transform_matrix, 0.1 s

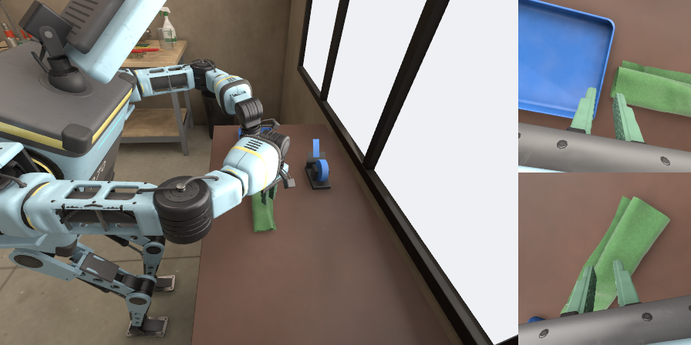R 590 -45 54, -1 0 -100, -75 -66 1, 24. L 560 128 72, 13 1 -99, 0 -100 -1, 24. Base. Camera 499 -587 634, 8 75 -65, 100 -8 3
right matrix: 0.665 -0.747 -0.009 0.590 -0.747 -0.665 -0.001 -0.045 -0.005 0.007 -1.000 0.054; gripper: 0.024
left matrix: 0.991 -0.004 0.133 0.560 -0.005 -1.000 0.007 0.128 0.133 -0.008 -0.991 0.072; gripper: 0.024
base: 0.000 0.000 0.000

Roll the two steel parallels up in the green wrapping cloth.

right matrix: 0.840 -0.542 -0.008 0.601 -0.542 -0.840 -0.003 -0.060 -0.005 0.007 -1.000 0.052
left matrix: 0.997 -0.005 0.080 0.590 -0.005 -1.000 0.008 0.095 0.080 -0.009 -0.997 0.060
